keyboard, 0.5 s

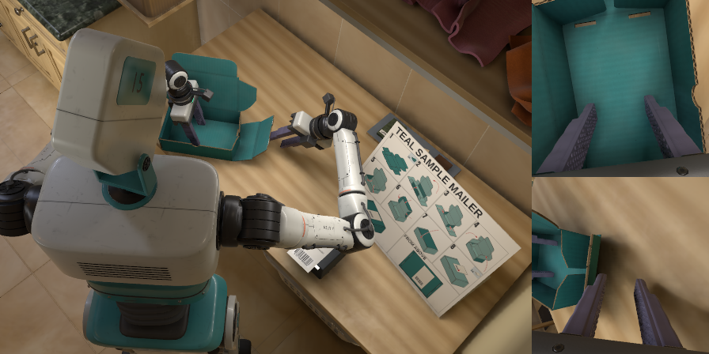R 67 1381 905, -60 75 28, 75 65 -13, 38. L -174 1414 952, 17 98 -3, -18 0 -98, 63. Base. Camera 1430, 2 87 49, 100 -2 0

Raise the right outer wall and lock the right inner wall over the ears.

R> a41 r18 w7
